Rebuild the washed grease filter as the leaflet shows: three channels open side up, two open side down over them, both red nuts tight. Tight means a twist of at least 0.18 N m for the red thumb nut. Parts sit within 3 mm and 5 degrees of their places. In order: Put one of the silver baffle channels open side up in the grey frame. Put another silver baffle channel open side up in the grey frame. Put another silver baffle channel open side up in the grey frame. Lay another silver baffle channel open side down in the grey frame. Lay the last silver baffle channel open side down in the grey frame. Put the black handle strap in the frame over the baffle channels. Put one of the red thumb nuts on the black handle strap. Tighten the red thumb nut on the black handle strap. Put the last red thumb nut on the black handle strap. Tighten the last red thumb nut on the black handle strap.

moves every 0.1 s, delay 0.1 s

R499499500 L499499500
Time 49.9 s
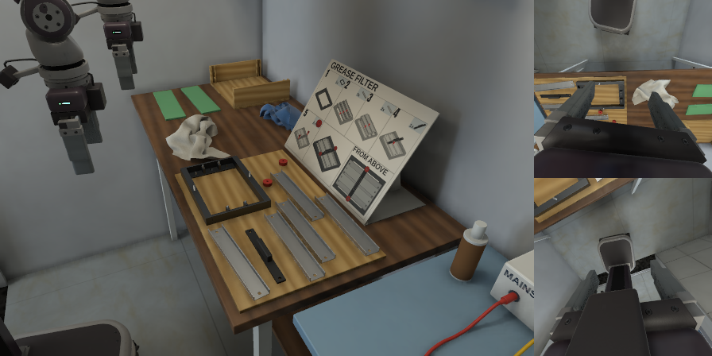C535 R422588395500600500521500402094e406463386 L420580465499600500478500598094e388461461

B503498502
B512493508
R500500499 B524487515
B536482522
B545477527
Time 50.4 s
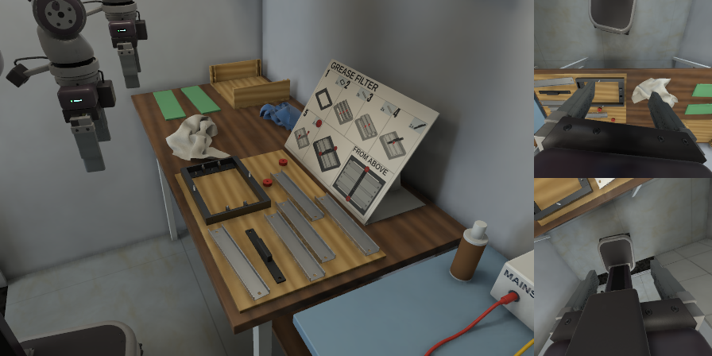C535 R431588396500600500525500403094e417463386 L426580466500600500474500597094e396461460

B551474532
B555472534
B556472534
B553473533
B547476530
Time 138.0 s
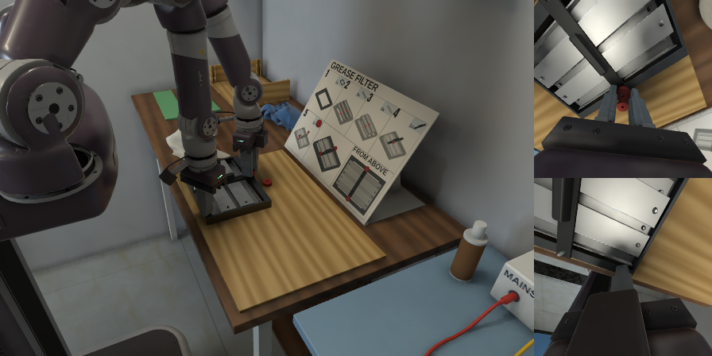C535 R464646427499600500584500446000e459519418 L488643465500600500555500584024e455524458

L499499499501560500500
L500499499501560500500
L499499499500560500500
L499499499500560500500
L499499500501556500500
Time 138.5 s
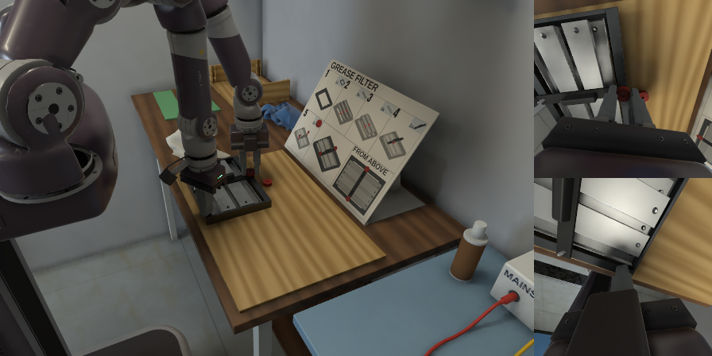C535 R464646427499600500584500446000e459519418 L488643465500600500600500491025e455524458

L499499499501536500500
L499499499500514500500
hold
hold
L499499500500519500500
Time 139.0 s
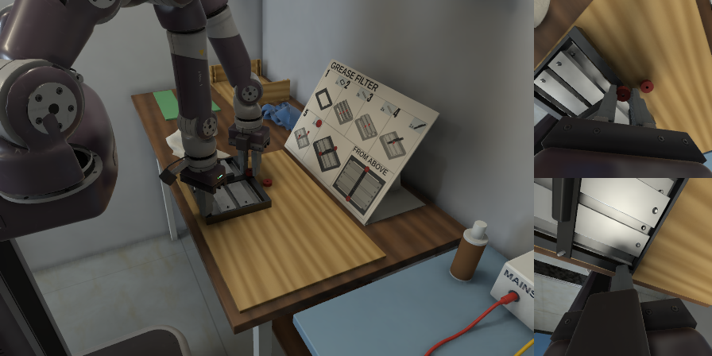C535 R464646427499600500584500446000e459519418 L488643465500600500592500461025e455524458

L499499500500535500500
L499499499500526500500
L499499499500509500500
R500495499
R500491499
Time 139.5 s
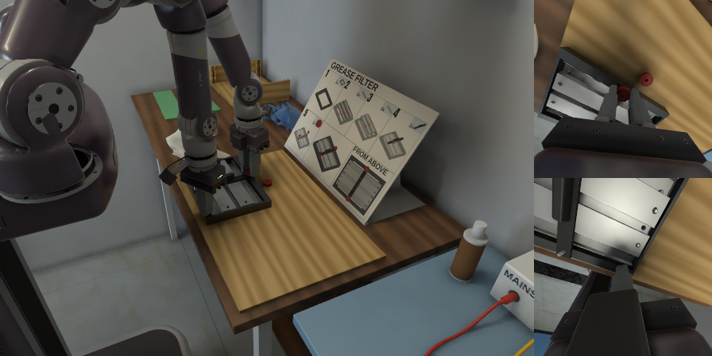C535 R464646427499600500584500446000e459519418 L488643465500600500575500433023e455524458

R499492499 L499500499500501500490
R499496500
hold
hold
hold
hold
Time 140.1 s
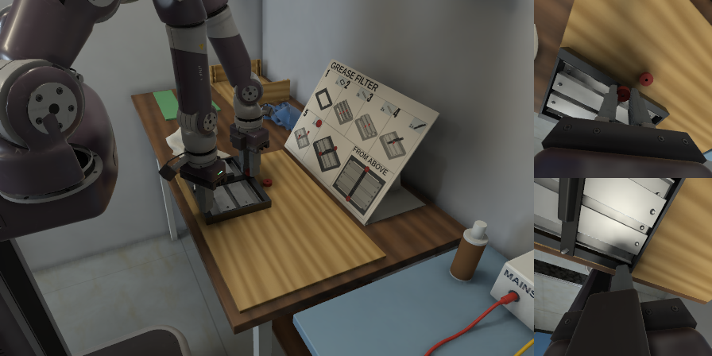C535 R464643427499600500584500446000e459517417 L488643465500600500574500433023e455524458

R499499499500500500540 L499500500500501500521
R499499499500500500540
R499499499500500500534
hold
R500496500 L500495499
R500490500 L499489499
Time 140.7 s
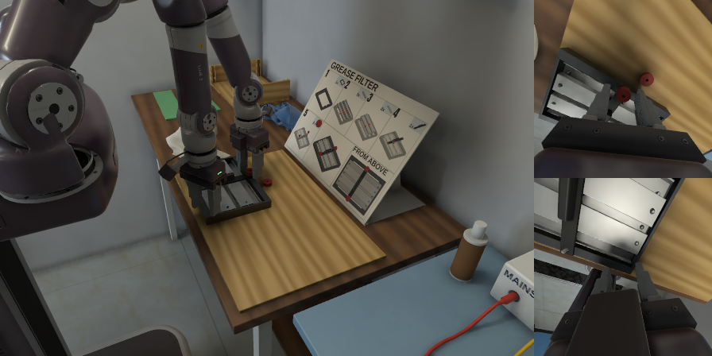C535 R464643427499600500584501446044e459517417 L488643465500600500574500432044e455524458

R503481504500501499500 L497479502500498500500
R511471511500503499500 L495469509500495500500
R522474521500505500500 L489467521500488500500
R534486533500508500500 L480475537500479500500
R541497541500512500500 L475483548500473500500
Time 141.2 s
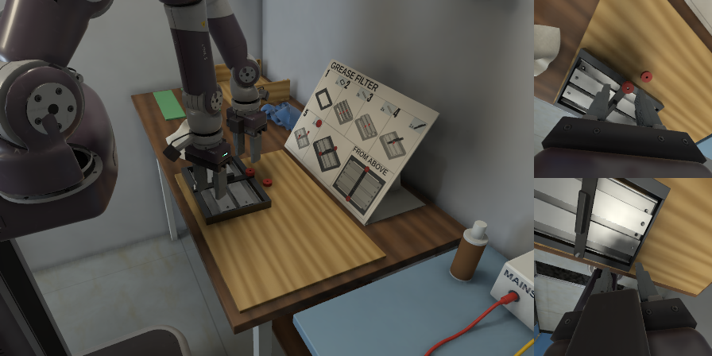C535 R471632433499600500581500441044e461509415 L485630471500600500582500442044e449512464

R543500544500516500500 L473486553500470501500
R543500543500520500500 L473486550500471501500
R543499542500525499500 L475486544501474501500
R538506537501525499500 L480489535501480501500
R529518528501520499500 L486493524501486501500
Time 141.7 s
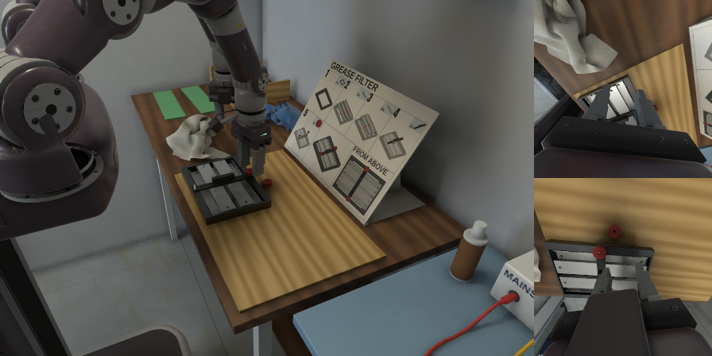C535 R492632455499600499559500419044e468520419 L473623495500600499599499485044e440507476

R519524517501514499500 L493496513501492500500
R508521507 L497497504
R501514501
hold
hold
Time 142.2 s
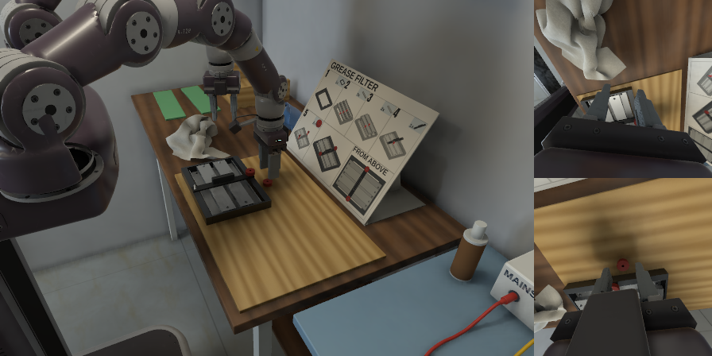C535 R500642463499600499541500409044e472536422 L469622502500600500600500498044e437506480

hold
hold
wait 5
L500499499
hold
L500499498
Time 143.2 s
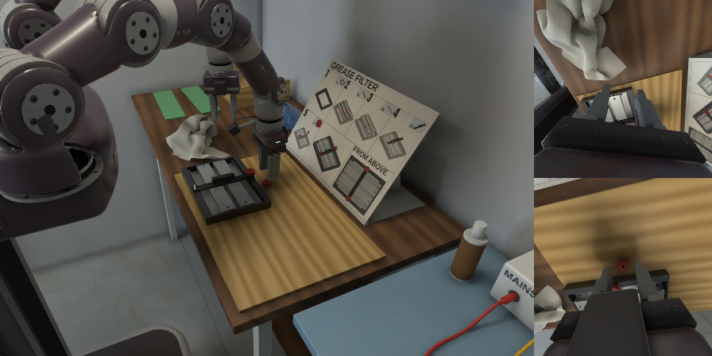C535 R500642463499600500541500409044e472536422 L469622502500600500600500498044e437506480

hold
hold
R498508498
R497516498
R497518499
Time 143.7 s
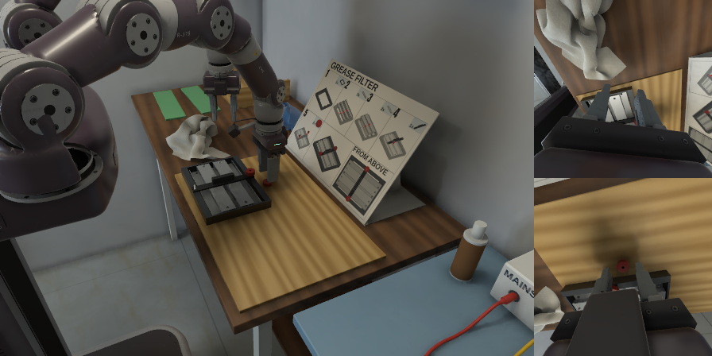C535 R500645463499600500541500409044e472537422 L469622501500600500600500498044e437506480

R498515499
R499509499
hold
hold
hold
R500499498
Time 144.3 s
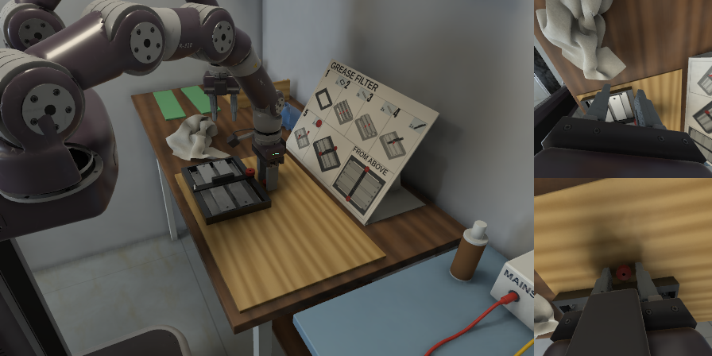C535 R499650463499600500541500409044e472543423 L469622501500600500600500498044e437506480

hold
hold
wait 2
R499499499500500500471 L499499499500500500460
L499499499500500500460
L500499499500500500465
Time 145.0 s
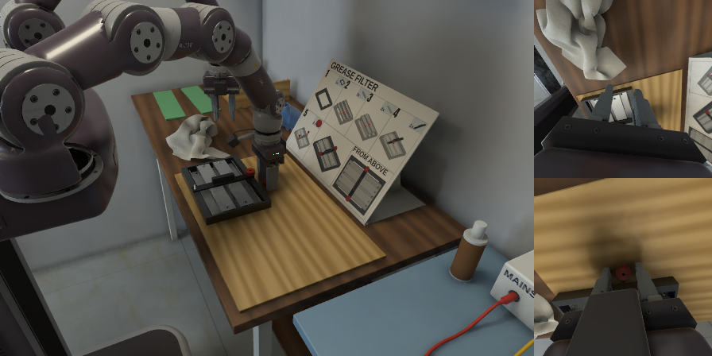C535 R499650463499600500541500409029e472543423 L469622502500600500600500498020e437506480

hold
R500498499
R500491499
R500482499
R499467498500498500500
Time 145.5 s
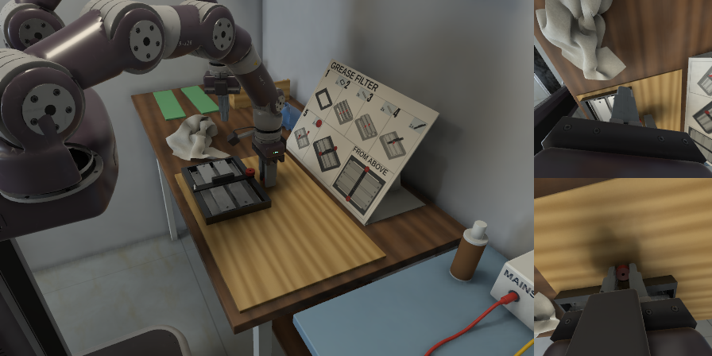C535 R500648463499600500541500409023e472542423 L470622502500600500600500498000e437506480

R498457498500493500500
R495463497500478500500
R491477496499463500500
R489490496499454500500
R489496497499449501500
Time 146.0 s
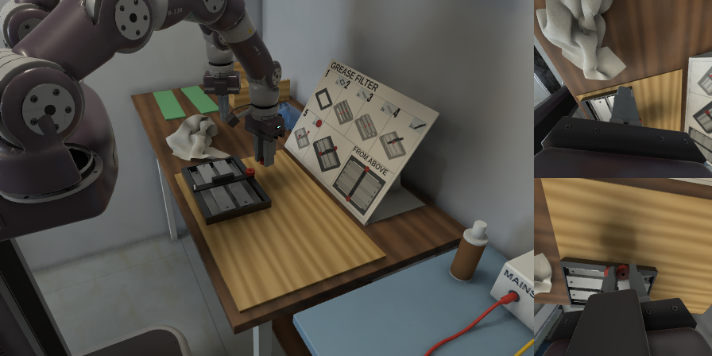C535 R496632462500600500579500439023e469525421 L469622502500600500600500498000e437506480

R489499496500447501500
R488499495500447500500
R488499495500448500500
R488499496500448500500
R486499495500448500500
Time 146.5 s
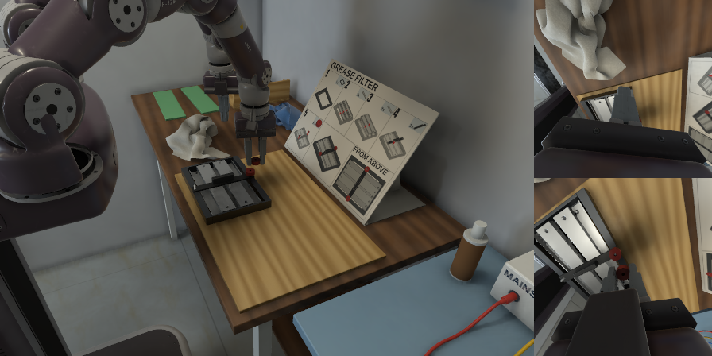C535 R491632461499600500598501522023e467523421 L470622502500600500600500498000e437506480

R484499494500447500500
R480499493500447500500
R476499492500447500500
R472499492500447500500
R470499491500448501500
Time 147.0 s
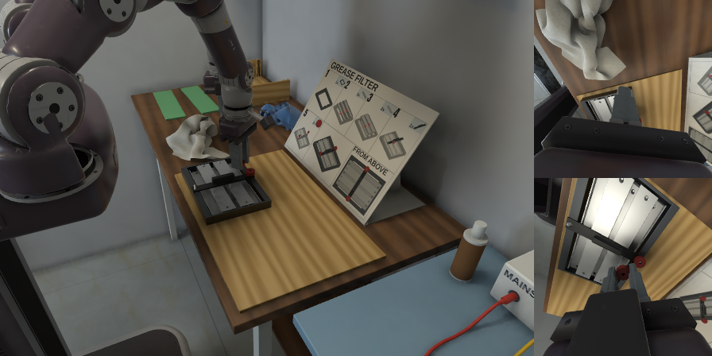C535 R481632458500600500536500593023e462519421 L470622502500600500600500498000e437506480

R467499490500448501500 L501500496500504500500
R465499489500447501500 L503503493500510500500
R464499488500448500500 L507508486501520500500
R464499488500451500500 L512514479501529500500
R469502489500459501500 L517523471500531500500
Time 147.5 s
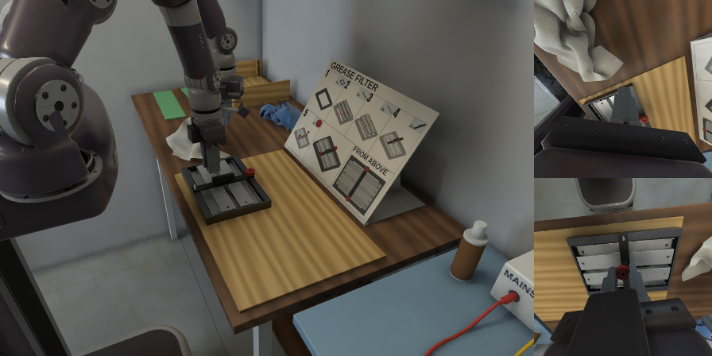C535 R463632452500600500443500582023e452513422 L472624498500600500597500477000e439507478

R475507491500468501500 L519529468500527500500
R485512495500480501500 L513527478500517499500
R493514497500491500500 L505520491
R497509499500497500500 L500510498500501499500
L499503499
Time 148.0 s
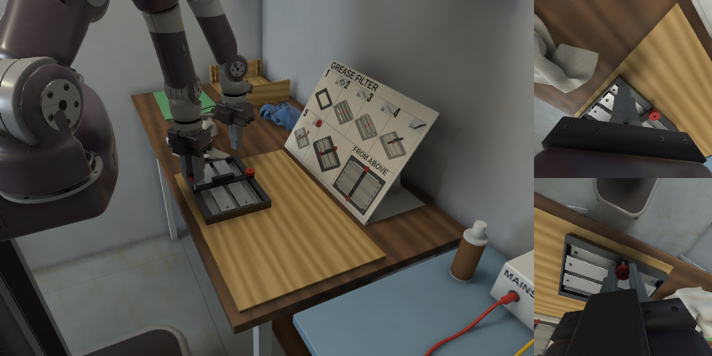C535 R454637449500600499414500552023e446515424 L478637488500600500585500447000e448518473

hold
hold
hold
hold
hold
hold
